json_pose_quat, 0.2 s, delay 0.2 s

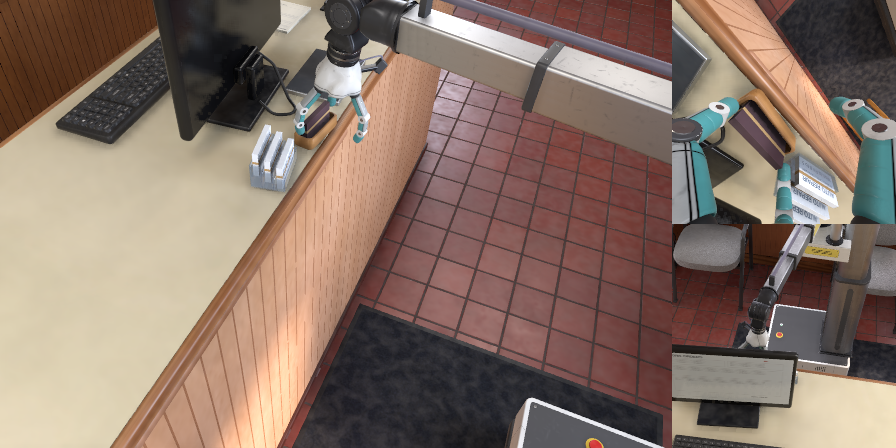R 225 861 50, 2 13 -99, -93 -35 -6, 113, tips 0 -64 146, 56 32 147, -56 32 146. Camera -623 530 733, 64 23 -73, 38 -92 5
{"arm": {"position": [0.225, 0.861, 0.050], "rotation": [0.058, -0.821, 0.567, 0.029], "gripper": 0.113, "thumb": [0.000, -0.064, 0.146], "index": [0.056, 0.032, 0.147], "middle": [-0.056, 0.032, 0.146]}}

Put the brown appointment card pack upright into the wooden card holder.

{"arm": {"position": [0.225, 0.862, 0.074], "gripper": 0.112, "index": [0.055, 0.032, 0.146], "middle": [-0.057, 0.032, 0.146]}}
